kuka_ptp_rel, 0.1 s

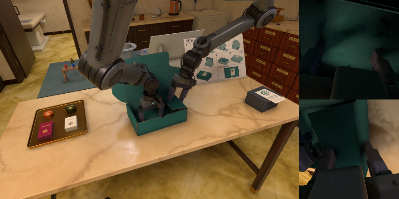R joints 6 43 -63 105 -29 -42 120, 252 -104 893, 14 33 -93, -35 -86 -36, 60. L joints 26 11 -76 67 -48 -51 94, 303 19 815, 0 0 -100, -37 -93 0, 94. Torso joints 672. Base. Camera -209 485 1402, 61 -55 -57, -69 -72 -4

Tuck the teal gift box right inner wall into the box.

R: PTP_REL {A1 1.11, A2 -1.29, A3 -0.28, A4 -0.84, A5 -2.67, A6 -2.19, A7 2.03}
R: GRIP(59.6)
L: PTP_REL {A1 0.01, A2 0.10, A3 0.07, A4 0.16, A5 -0.14, A6 -0.07, A7 0.08}
